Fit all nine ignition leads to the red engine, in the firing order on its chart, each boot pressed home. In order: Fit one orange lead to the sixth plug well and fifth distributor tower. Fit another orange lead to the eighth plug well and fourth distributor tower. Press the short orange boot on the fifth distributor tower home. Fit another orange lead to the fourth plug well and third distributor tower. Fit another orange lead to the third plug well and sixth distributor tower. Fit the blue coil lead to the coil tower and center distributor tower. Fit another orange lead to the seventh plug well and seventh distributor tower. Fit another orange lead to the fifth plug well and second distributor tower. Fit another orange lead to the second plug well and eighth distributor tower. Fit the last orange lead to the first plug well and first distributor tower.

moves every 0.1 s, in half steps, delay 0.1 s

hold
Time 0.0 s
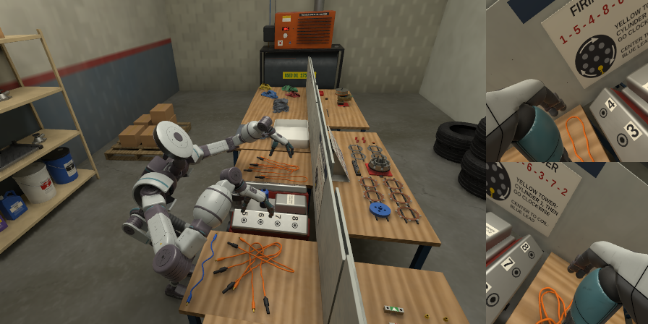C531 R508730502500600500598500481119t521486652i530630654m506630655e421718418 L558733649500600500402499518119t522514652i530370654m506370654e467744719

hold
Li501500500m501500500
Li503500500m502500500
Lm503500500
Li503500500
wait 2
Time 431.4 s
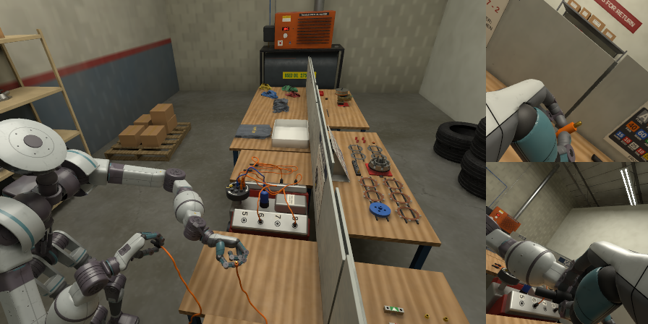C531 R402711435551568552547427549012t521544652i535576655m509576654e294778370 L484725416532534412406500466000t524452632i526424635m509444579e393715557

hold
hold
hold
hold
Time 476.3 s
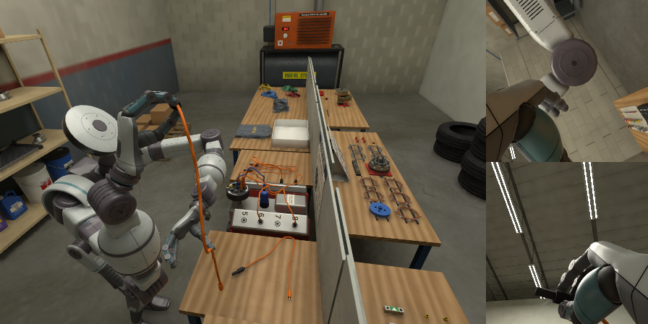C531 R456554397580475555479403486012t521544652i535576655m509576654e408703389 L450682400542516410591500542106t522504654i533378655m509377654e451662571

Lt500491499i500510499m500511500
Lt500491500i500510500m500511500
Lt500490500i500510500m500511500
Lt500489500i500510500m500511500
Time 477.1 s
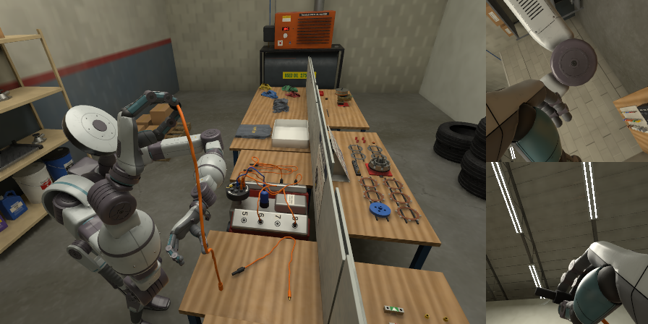C531 R456554397580475555479403486012t521544652i535576655m509576654e408703389 L450682400542516410591500542058t522481653i533402655m509402654e451663571

Lt500501500i500502500m500502500
Lt500496500i500505500m500505500
Li500501500m500501500
Lt500488498i500505499m500505499
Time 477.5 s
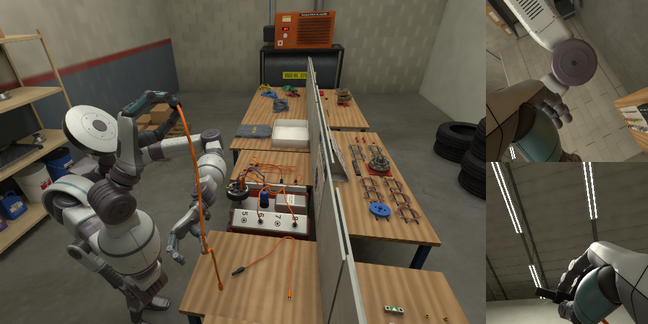C531 R456554397580475555479403486012t521544652i535576655m509576654e408703389 L450682400542516410591500542054t522479653i533405655m509405654e451663571

Lt500499500i500502500m500502500
Lt500496500i500503500m500503500
Lt500504501i500499501m500500501
hold
Li500499500m500499500
hold
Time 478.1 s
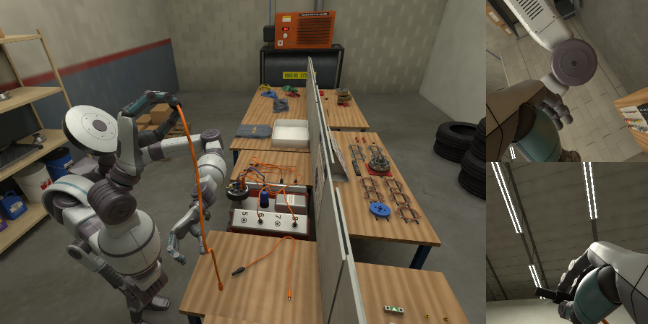C531 R456554397580475555479403486012t521544652i535576655m509576654e408703389 L450682400542516410591500542050t521477653i533407655m509407654e451663571

hold
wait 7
L518510497498510500500t500498500i500502500m500501500e504548494
L540522491498520498500t500495500i500505500m500505500e507586482
L560536488500528498500e503602470
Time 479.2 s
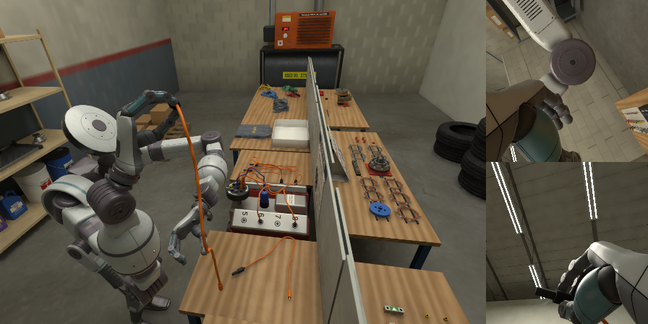C531 R455553397580474555479403486012t521544652i535576655m509576654e408703389 L452684399537515409593500538048t522476653i533408655m509407654e452665570

L570536486500532498500t500494499m500502499e500590452
L573538484498534500500t500499500m500501500e496574436
L567540482498532500500
L557530478498528498500
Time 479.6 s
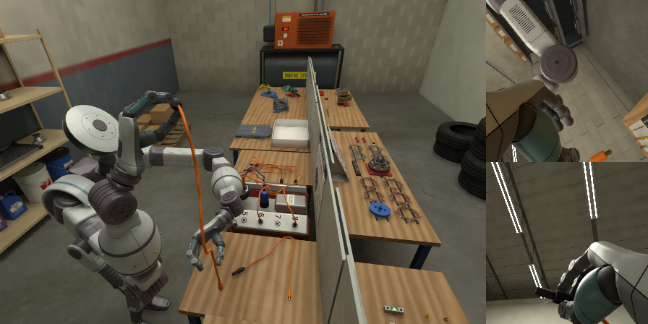C531 R456554397580475555479403486012t521544652i535576655m509576654e408703389 L467693396512514402599499512040t522472653i533412655m509411654e452687557

L547524472498522498500
L529516463500514500500
L513510456500506500500
L504500454
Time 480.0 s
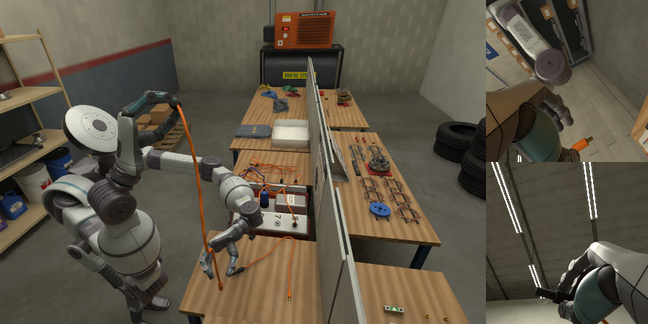C531 R456554397580475555479403486012t521544652i535576655m509576654e408703389 L473697389500513401600499500040t522472653i533412655m509411654e449689540

L499498458
L499498474
hold
L502500500500500500500
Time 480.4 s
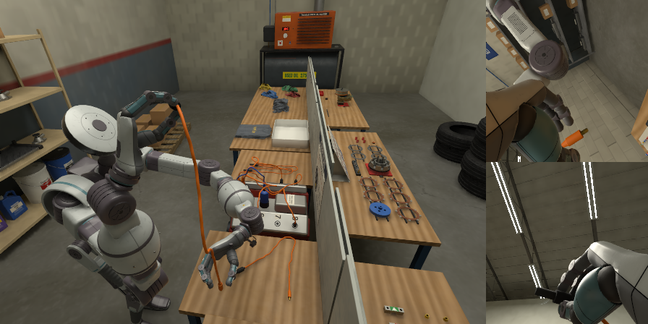C531 R456554397580475555479403486012t521544652i535576655m509576654e408703389 L473696383500513401600498500040t522472653i533412655m509411654e448688533

hold
hold
hold
L498498496508500502500t500499500i500501500
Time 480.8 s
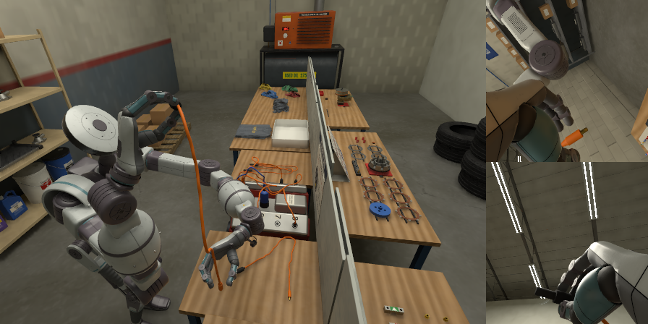C531 R456554397580475555479403486012t521544652i535576655m509576654e408703389 L473696383500513401600498500040t522472653i533412655m509411654e448688533

L500496494516500505500t500496500i500504500m500504500
L500496490520500505500t500495500i500505500m500505500
L502498492518500503500t500495500i500505500m500505500
L500498494510500502500t500499500i500501500m500501500
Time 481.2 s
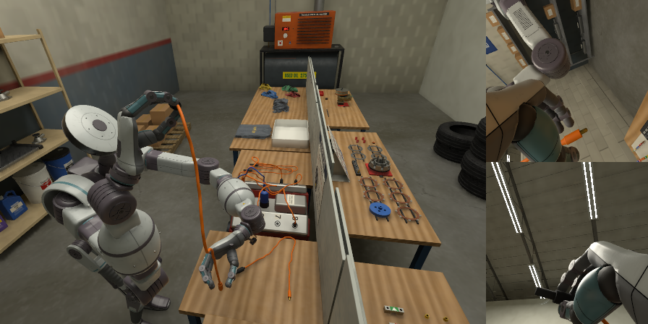C531 R456554397580475555479403486012t521544652i535576655m509576654e408703389 L473696382499525403600501499031t522468653i533416655m509416654e447682529

Lt500494498i500503499m500503499
Lt499500500i500501500m501500500
Lt500496499i500503499m500502499
Lt500502501i500500501m500500501
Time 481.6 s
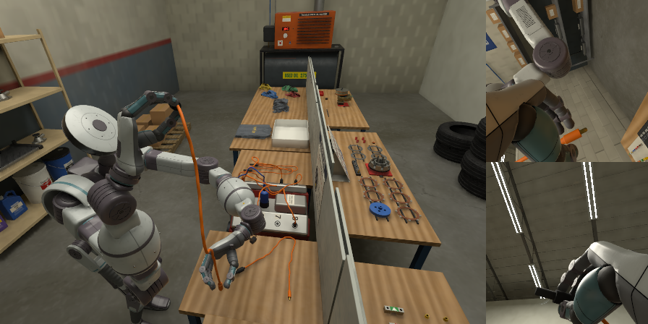C531 R456554397580475555479403486012t521544652i535576655m509576654e408703389 L473696381499526404600502500027t521465653i533418654m509417654e447681528

L498500500t500498500i500503500m500504500
Lt500498501i500503501m500504501
Lt500496500i500505500m500505500
Lt500496500i500505500m500505500
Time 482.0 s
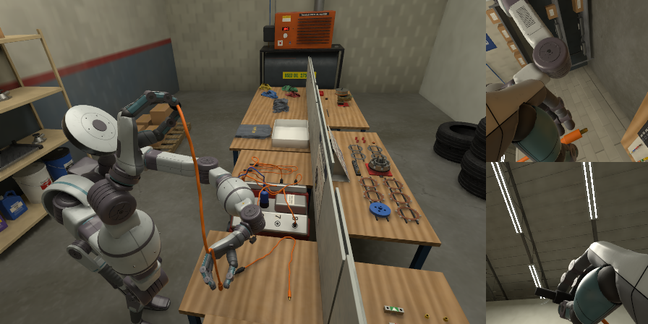C531 R456554397580475555479403486012t521544652i535576655m509576654e408703389 L473696381499526404600502500021t522463653i533422655m509421655e447681528

Lt500495500i500506500m500505500
Li500506500m500505500
Lt500496500i500506500m500505500
Lt500501500i500501500m500505500
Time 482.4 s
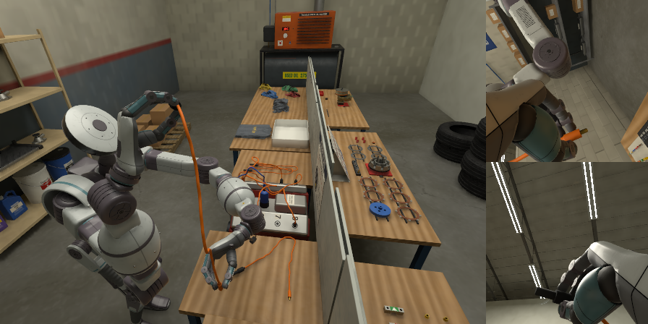C531 R456554397580475555479403486012t521544652i535576655m509576654e408703389 L473696381499526404600502500011t521459654i534428655m509427655e447681528

Li500500499m500505500
Lt500494499i500505499m500501499
Lt501486497i499508498m500502498
Lt501481494i498510497m499504497
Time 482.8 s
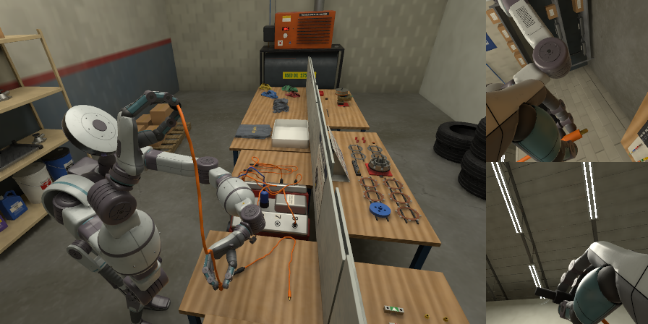C531 R456554397580475555479403486012t521544652i535576655m509576654e408703389 L473696381499526404600502500009t521459654i534429655m509429655e447681528

Lt502481494i498511496m499508496
hold
hold
hold
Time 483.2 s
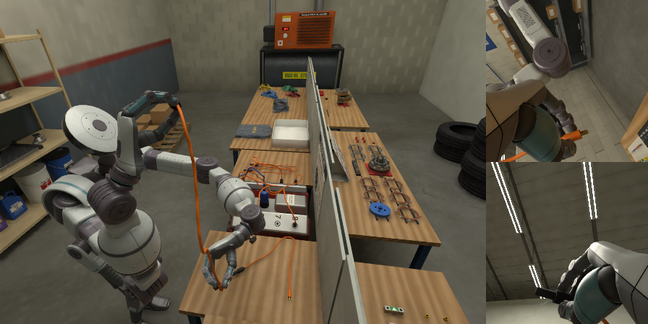C531 R456554397580475555479403486012t521544652i535576655m509576654e408703389 L473696381499526404600502500008t521458653i534429655m509429654e447681528

hold
hold
hold
hold
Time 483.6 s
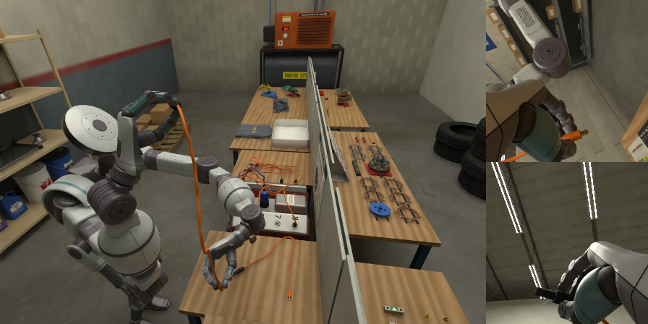C531 R456554397580475555479403486012t521544652i535576655m509576654e408703389 L473696381499526404600502500008t521458653i534429655m509429654e447681528

hold
B500501500
B499503500
B499506500
B498510500
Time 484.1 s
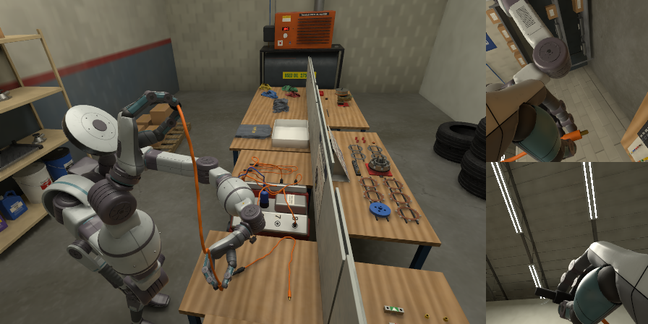C531 R456554398580475555479403486012t521544652i535576655m509576654e408703390 L473697382499527404600502500008t521458653i534429655m509429654e447681530

B497513500
B497516500
B497519501
B496522501
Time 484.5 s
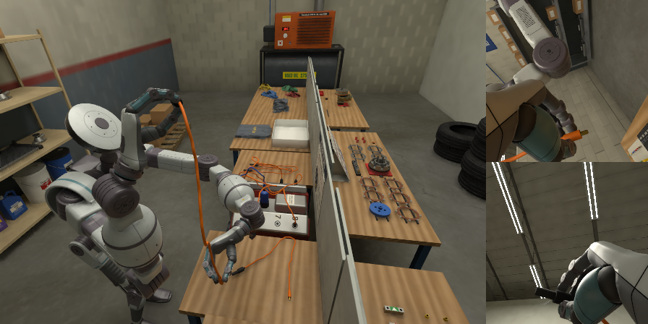C531 R456554405580475555479403486012t521544652i535576655m509576654e408703397 L473696389499526404600502500008t521458653i534429655m509429654e447681536

B495524500
B494526500
B494528500
B494531500
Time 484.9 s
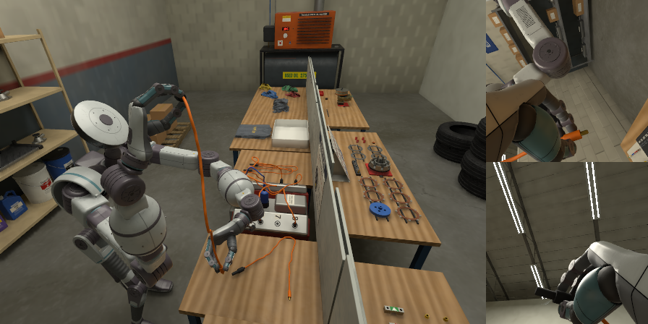C531 R456554416580475555479403486012t521544652i535576655m509576654e408703408 L473696400499526404600502500008t521458653i534429655m509429654e447681548

B494533500
B493535501
B493536501
B492538500
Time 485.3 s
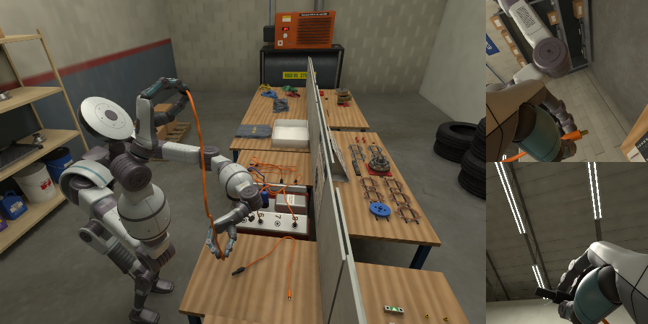C531 R456554431579475555479403486012t521544652i535576655m509576654e408703423 L473696416500526404600502500008t521458653i534429655m509429654e446681563

B492539500
B492540500
B492540501
B492540501
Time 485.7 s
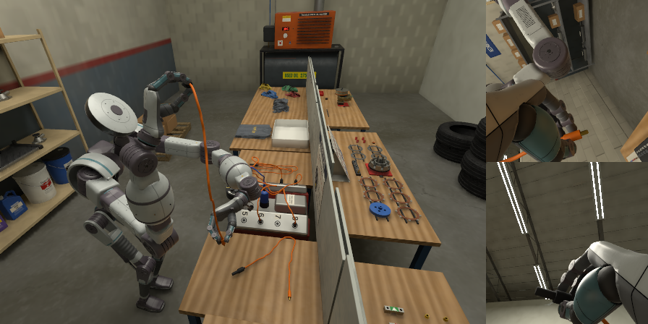C531 R455554448579475555479403486012t521544652i535576655m509576654e407703440 L472696433500526404600502500008t521458653i534429655m509429654e446681580

B492541501
B492541500
B492540500
B492540500
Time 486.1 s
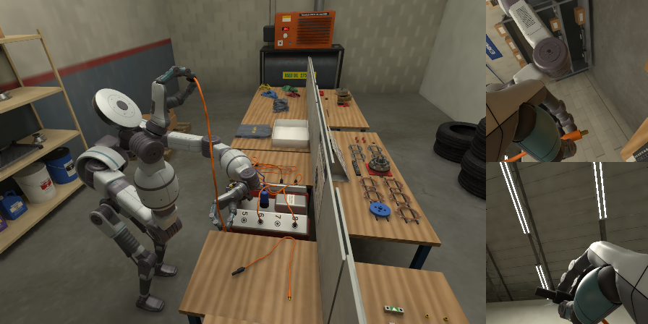C531 R455554466579475555479403486012t521544652i535576655m509576654e407703458 L472696451500526404600502500008t521458653i534429655m509429654e445681598

B492539501
B493538500
B493536500
B493535500
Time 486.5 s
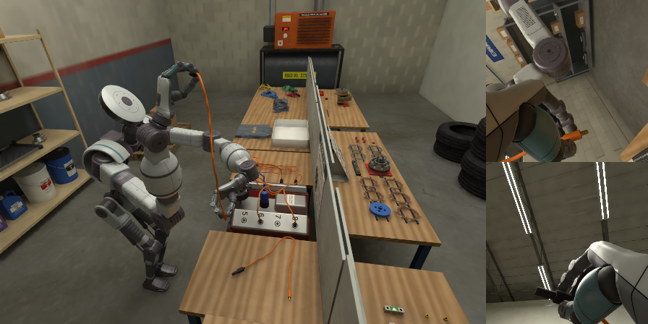C531 R455554481579475555479403486012t521544652i535576655m509576654e407703471 L472696465500526404600502500008t521458653i534429655m509429654e445681610

B493534501
B494532501
B494529500
B495527500
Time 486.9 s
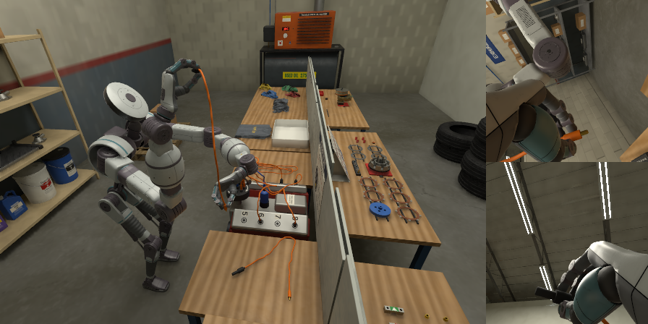C531 R454553497579475555479403486012t521544652i535576655m509576654e406703489 L472696482500526403600502500008t521458653i534429655m509429654e445681628

B495525500
B496522500
B496519500
B497516501
